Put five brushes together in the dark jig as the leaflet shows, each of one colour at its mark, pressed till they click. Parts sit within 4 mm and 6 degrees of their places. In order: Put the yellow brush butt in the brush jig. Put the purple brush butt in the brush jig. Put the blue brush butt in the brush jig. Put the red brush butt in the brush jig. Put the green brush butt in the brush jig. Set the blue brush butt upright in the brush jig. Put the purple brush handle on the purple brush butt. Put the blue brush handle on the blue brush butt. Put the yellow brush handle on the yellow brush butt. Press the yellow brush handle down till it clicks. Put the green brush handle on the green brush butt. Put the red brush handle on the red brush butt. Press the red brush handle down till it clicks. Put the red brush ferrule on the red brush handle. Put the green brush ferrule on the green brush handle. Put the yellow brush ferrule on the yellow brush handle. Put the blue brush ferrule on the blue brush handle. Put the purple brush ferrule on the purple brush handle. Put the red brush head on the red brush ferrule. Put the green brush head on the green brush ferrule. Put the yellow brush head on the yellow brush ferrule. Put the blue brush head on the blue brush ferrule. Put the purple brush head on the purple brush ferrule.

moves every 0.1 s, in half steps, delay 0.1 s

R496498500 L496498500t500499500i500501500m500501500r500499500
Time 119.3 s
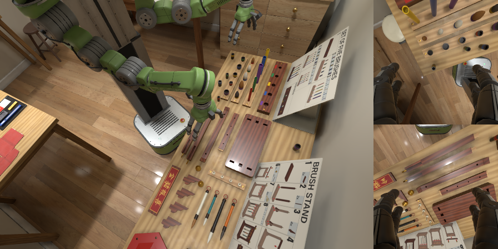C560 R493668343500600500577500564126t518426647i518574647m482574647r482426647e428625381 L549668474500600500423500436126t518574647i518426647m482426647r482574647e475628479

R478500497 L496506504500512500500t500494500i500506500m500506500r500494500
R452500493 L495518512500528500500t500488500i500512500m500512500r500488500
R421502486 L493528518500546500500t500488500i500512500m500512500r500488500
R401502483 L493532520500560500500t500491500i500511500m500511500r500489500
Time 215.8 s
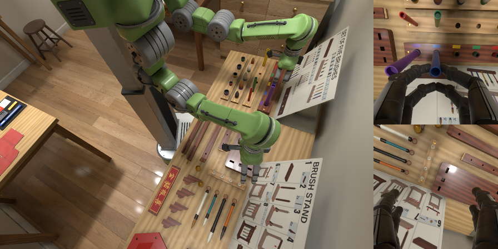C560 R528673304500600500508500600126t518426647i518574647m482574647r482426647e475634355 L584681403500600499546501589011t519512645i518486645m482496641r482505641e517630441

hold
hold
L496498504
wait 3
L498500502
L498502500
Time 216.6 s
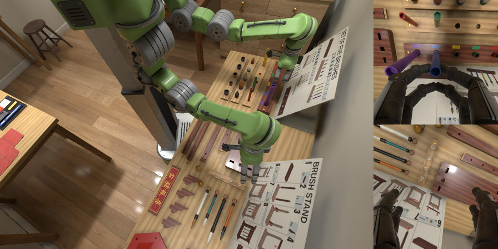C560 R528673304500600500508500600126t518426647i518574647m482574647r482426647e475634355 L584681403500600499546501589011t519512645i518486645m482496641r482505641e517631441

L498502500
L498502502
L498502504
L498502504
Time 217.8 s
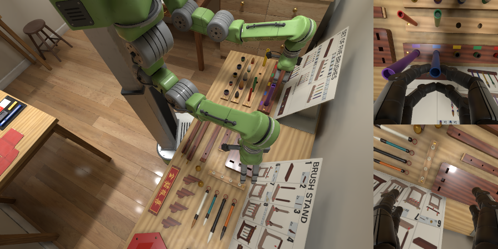C560 R528673304500600500508500600126t518426647i518574647m482574647r482426647e475634355 L584683403500600499546501589010t518512645i518486645m482496641r482505641e517631441

L498500502
hold
hold
hold
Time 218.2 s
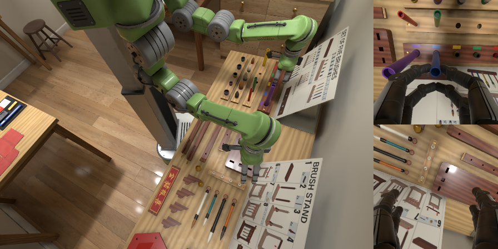C560 R528673304500600500508500600126t518426647i518574647m482574647r482426647e475634355 L584682403500600499546501589010t518512645i518486645m482496641r482505641e517631441

L496500502t500483492i500526488m500518490r500481490
Lt500499500i500501500m500501500r500499500
L498500502t500501500i500499500m500499500r500501500
Lt500501500i500499500m500499500
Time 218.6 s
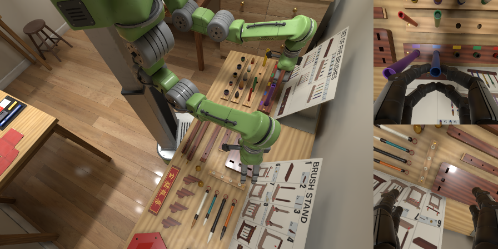C560 R528673304500600500508500600126t518426647i518574647m482574647r482426647e475634355 L584682403500600499546501589013t518514645i518484646m482495642r482506643e517631441

L498500502t500502499i500499499m500499499r500501499
Lt500502500i500499500m500498500r500502500
Lt500510500i500491500m500487502r500512502
L498492502502500498500t500511501i500490500m500484503r500515503
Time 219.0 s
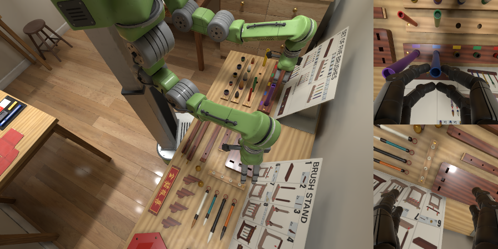C560 R528673304500600500508500600126t518426647i518574647m482574647r482426647e475634355 L584683403500600499546501589018t518516645i518483646m482493642r482509642e517631441

L498470502t500508501i500492500m500485503r500514503
L498450504i500496501m500490503r500510503
L499446510t500501501m500494502
L499458522
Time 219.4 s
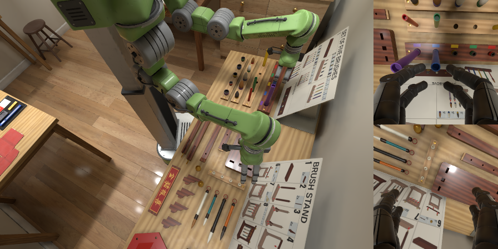C560 R528673304500600500508500600126t518426647i518574647m482574647r482426647e475634355 L584676403501600500546500589036t518526646i518473646m482476646r482524646e517629441

L501478548500498500500
L502496576500494500500r500501500
L505508598500490502500
L506512610500488502500
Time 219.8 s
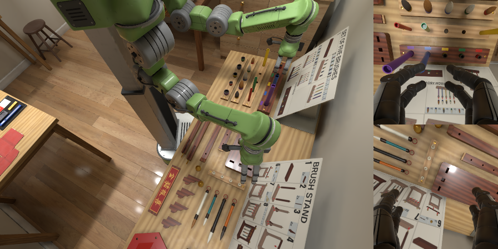C560 R528673304500600500508500600126t518426647i518574647m482574647r482426647e475634355 L584672414501600499544500590037t518526647i518473647m482474646r482526647e516627446

L506514614500488500500
L506518614502488500500
L506520614502488500500
L506520612502488500500
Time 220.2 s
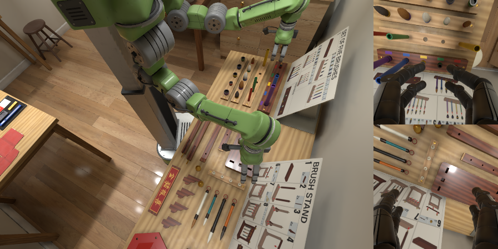C560 R528673304500600500508500600126t518426647i518574647m482574647r482426647e475634355 L586676437501600499536500593037t518526647i518473647m482474646r482526647e514631456

L506520602502490500500
L505524588502492500500
L501532560
L500542532500498500500
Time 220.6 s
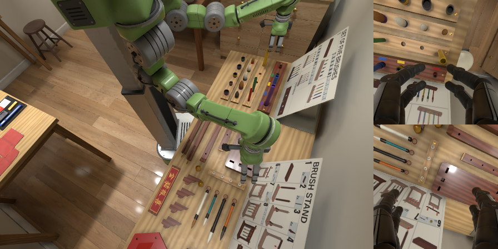C560 R528673304500600500508500600126t518426647i518574647m482574647r482426647e475634355 L587680455501600500530500595037t518526647i518473647m482474646r482526647e512635465

L499548512
L498546504
L498528500
L498510500
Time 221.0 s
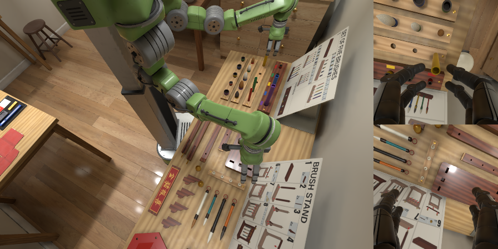C560 R528673304500600500508500600126t518426647i518574647m482574647r482426647e475634355 L588690460500600500529500596037t518526647i518473647m482474646r482526647e512640467

hold
hold
Lt500497500i500503500m500502500r500497500
L498500500t500491500i500509500m500508500r500492500
Lt500488500i500513500m500512500r500488500
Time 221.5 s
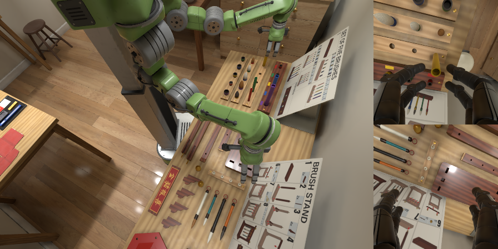C560 R528673304500600500508500600126t518426647i518574647m482574647r482426647e475634355 L588691460501600500529500596036t518526647i518474647m482474646r482526647e511640466

L498500502t500488500i500513500m500512500r500488500
Lt500494500i500506500m500505500r500495500
Lt500496500i500505500m500505500r500495500
Lt500487494i500519491m500517492r500483492
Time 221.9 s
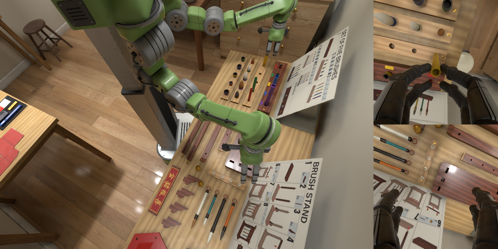C560 R528673304500600500508500600126t518426647i518574647m482574647r482426647e475634355 L588691460501600500529500596013t518514647i518485648m482486647r482514647e511641466

Lt500476487i500535479m500532481r500467481
Lt500472483i500540473m500534477r500465476
Lt500476487i500535479m500524485r500476485
Lt500478487i500533480m500522486r500477486
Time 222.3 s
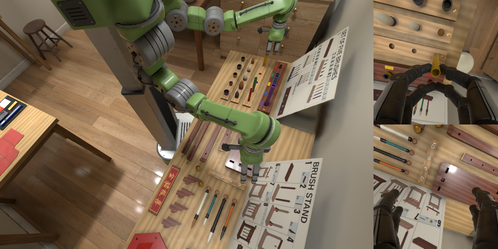C560 R528673304500600500508500600126t518426647i518574647m482574647r482426647e475634355 L588691460501600500529500596009t518512646i518487646m482495642r482505643e511641466

L498494500t500478488m500522487
L498482500r500478487
L498468502t501477487i500535479m500524485r500476485
L498452502t501476486i500536477m500525484r500475483
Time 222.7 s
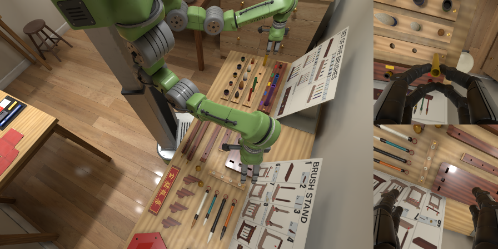C560 R528673304500600500508500600126t518426647i518574647m482574647r482426647e475634355 L588690459501600500529500596009t518512646i518487646m482495642r482505643e511640466

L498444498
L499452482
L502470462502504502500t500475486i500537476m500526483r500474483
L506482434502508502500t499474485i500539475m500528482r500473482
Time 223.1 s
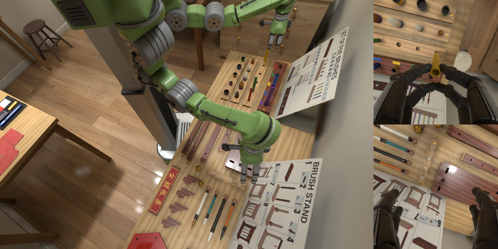C560 R528673304500600500508500600126t518426647i518574647m482574647r482426647e475634355 L588680458501600500529500596009t519512646i518487646m482495642r482505642e512635466

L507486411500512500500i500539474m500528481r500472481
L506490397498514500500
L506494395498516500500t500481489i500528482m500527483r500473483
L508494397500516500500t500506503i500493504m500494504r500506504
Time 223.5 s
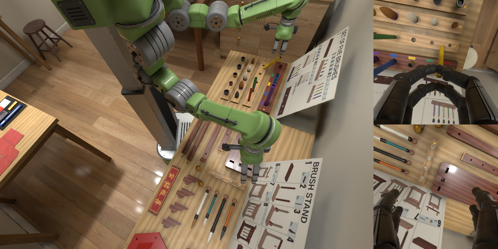C560 R528673304500600500508500600126t518426647i518574647m482574647r482426647e475634355 L589677441500600501536499593000t518505643i518496643m482495642r482505642e516631459

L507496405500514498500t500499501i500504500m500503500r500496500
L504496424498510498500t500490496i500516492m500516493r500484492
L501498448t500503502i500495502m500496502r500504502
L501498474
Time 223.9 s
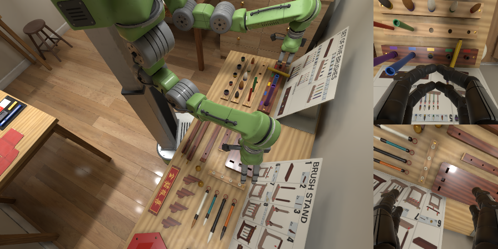C560 R528673304500600500508500600126t518426647i518574647m482574647r482426647e475634355 L591677424500600501545499589000t518507645i518494645m482493644r482506645e520627449

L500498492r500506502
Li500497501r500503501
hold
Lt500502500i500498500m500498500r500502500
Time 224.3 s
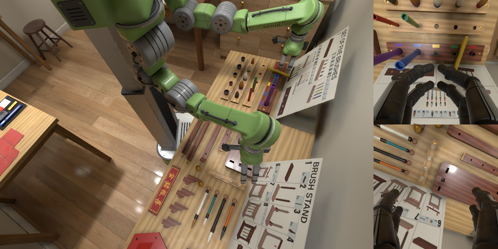C560 R528673304500600500508500600126t518426647i518574647m482574647r482426647e475634355 L592677418500600501546499589005t518510647i518490646m482490646r482510646e521626447

L500498506500488500500t500507500i500493500m500493500r500507500
L501498512500472500500t500511500i500489500m500489500r500510500
L503498522500454500500r500509500
L504500530500440500500
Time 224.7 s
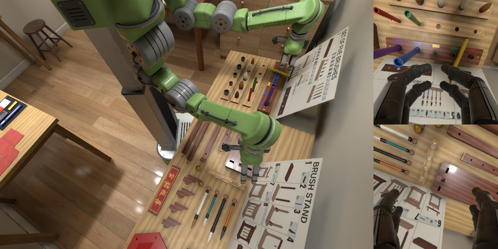C560 R528673304500600500508500600126t518426647i518574647m482574647r482426647e475634355 L592676419500600500534499594020t518519647i518482646m482482646r482518646e521626448

L504498532500432500500
L504500534498430500500
L502498534500428500500
L502498534500428500500
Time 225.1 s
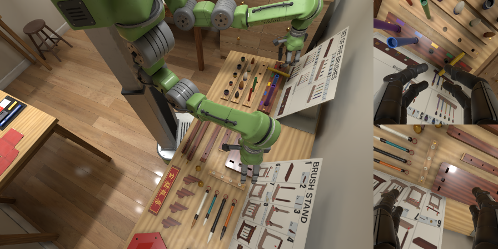C560 R528673304500600500508500600126t518426647i518574647m482574647r482426647e475634355 L593677426500600500486500599028t518522647i518478646m482478646r482521646e521624451

L500498532500428500500
L498500532500428500500
L496500532500428500500
L496498532500428500500e495498514
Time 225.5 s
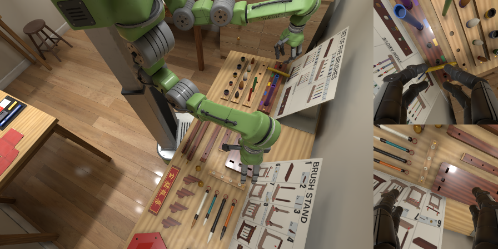C560 R528673304500600500508500600126t518426647i518574647m482574647r482426647e475634355 L594677432500600500438500579028t518522647i518478646m482478646r482521646e520621454

L496498528500428500500e497504512
L496498528500428500500e497506510
L493498526500428500500e495502510
L491500525500428500500e493500510
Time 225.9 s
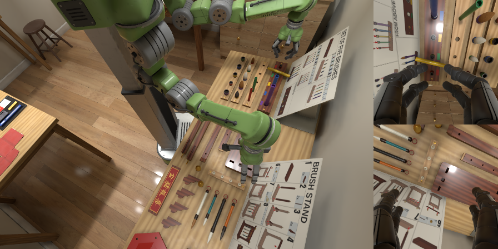C560 R528673304500600500508500600126t518426647i518574647m482574647r482426647e475634355 L593677438500600500407500538028t518522647i518478646m482478646r482521646e519622457

L493498522500428500500e495502510
L493500522500426500500e494506508
L493498520500426500500
L493498520500428500500
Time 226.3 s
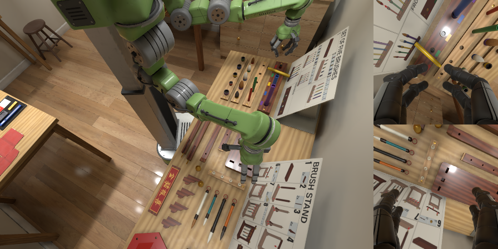C560 R528673304500600500508500600126t518426647i518574647m482574647r482426647e475634355 L592677442500600500401500486028t518522647i518478646m482478646r482521646e517622459

L493500518500428500500e496500506
L493500516500428500500e496504506
L493504514500434500500e496502504
L495514512500440500500e498504504
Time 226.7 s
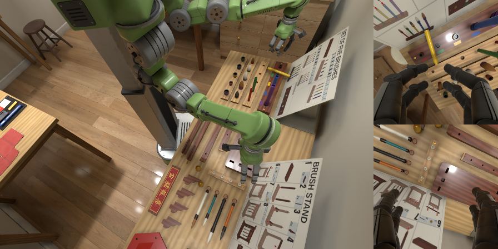C560 R528673304500600500508500600126t518426647i518574647m482574647r482426647e475634355 L591677445500600500421500439028t518522647i518478646m482478646r482521646e516622460

L496540508500460500500e498522502
L498566504500482500500
L498582502
L498584502
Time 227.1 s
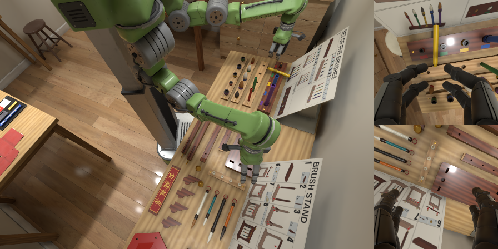C560 R528673304500600500508500600126t518426647i518574647m482574647r482426647e475634355 L591685447499600499437499422028t518522647i518478646m482478646r482521646e515626461

L498572502
L496556502
L498532502
hold
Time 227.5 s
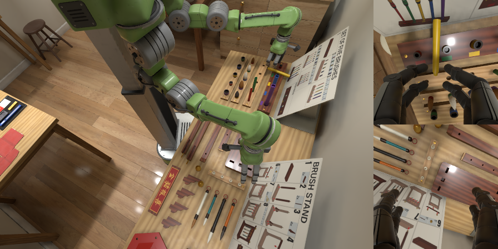C560 R528673304500600500508500600126t518426647i518574647m482574647r482426647e475634355 L591701447499600500437499422028t518522647i518478646m482478646r482521646e515632461

hold
hold
L498518500502500498500e502496498
L498536500
L496546500
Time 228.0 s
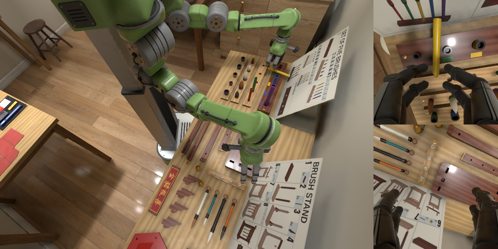C560 R528673304500600500508500600126t518426647i518574647m482574647r482426647e475634355 L591702447500600500437500422028t518522647i518478646m482478646r482521646e515633461

L498542500
L498524500
L498508502
hold
